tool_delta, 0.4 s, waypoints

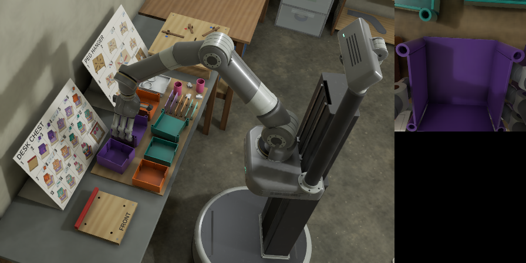R -146 1537 1278, 0 100 0, -29 0 -96, 111, tips 0 -70 176, 30 64 178, 0 64 178, -30 64 178. Base. Camera 1608, 7 77 63, 100 -9 0

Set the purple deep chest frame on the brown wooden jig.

R500500500500500498481t500538498i500481500m500481500r500481500 B500500500
